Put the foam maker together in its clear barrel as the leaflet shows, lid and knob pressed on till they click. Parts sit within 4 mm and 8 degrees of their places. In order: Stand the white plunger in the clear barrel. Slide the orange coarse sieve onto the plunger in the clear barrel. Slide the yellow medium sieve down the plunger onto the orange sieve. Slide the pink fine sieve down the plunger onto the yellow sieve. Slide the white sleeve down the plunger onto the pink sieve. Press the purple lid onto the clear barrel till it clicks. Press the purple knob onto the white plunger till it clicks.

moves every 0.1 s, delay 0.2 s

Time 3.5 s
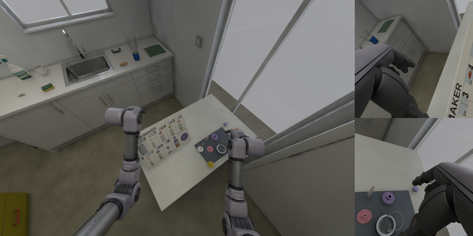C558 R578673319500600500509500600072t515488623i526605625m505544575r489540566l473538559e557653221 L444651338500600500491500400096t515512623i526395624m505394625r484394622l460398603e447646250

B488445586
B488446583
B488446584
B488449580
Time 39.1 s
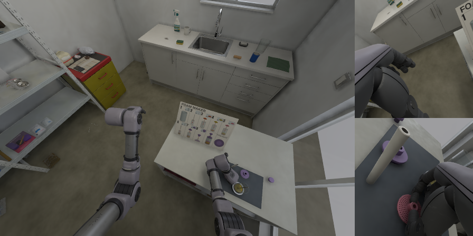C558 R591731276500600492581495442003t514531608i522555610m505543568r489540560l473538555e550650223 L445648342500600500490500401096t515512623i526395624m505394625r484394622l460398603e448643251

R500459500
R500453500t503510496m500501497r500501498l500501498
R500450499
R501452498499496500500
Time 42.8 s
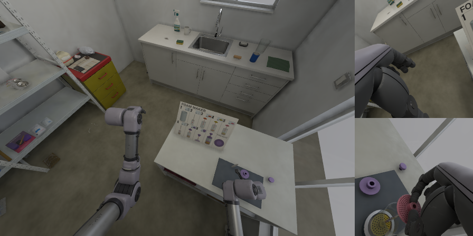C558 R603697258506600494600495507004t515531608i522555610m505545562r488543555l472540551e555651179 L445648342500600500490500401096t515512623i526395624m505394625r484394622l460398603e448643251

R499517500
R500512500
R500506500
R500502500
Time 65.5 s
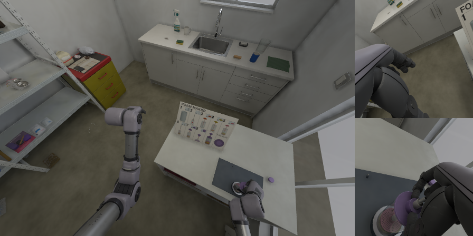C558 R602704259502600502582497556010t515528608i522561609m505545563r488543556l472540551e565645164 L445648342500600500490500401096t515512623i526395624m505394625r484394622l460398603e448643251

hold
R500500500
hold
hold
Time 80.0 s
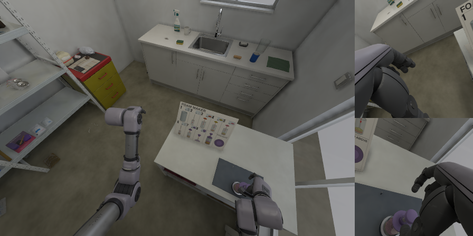C558 R591673260498600504572499570039t515509616i524583618m505544574r489540566l473538559e560646163 L445648342500600500490500401096t515512623i526395624m505394625r484394622l460398603e448643251

hold
hold
hold
hold
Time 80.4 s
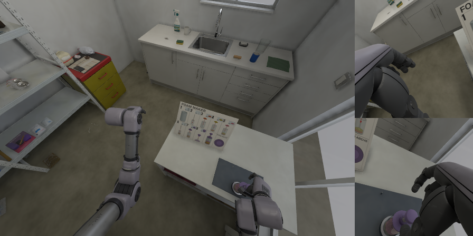C558 R591673260498600504572499570039t515509616i524583618m505544574r489540566l473538559e560646164 L445648342500600500490500401096t515512623i526395624m505394625r484394622l460398603e448643251

hold
hold
hold
hold
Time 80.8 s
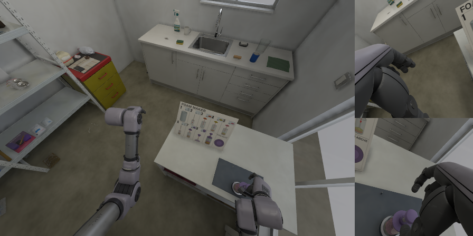C558 R591673260498600504572499570039t515509616i524583618m505544574r489540566l473538559e560646164 L445648342500600500490500401096t515512623i526395624m505394625r484394622l460398603e448643251

done
